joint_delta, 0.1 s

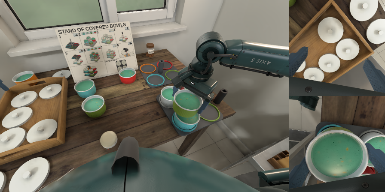R joints 89 55 -86 122 -89 93 -59, 377 -203 149, 0 0 -100, 81 59 0, 104. L joints 103 83 -83 107 -82 108 -103, 372 429 247, 0 0 -100, -78 63 0, 110. Torso joints 327. Base. Camera 108 -9 494, 67 -7 -74, -11 -99 0

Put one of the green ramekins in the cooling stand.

R508606499514508502383490 L502499501499500503500500 T498 B500500500
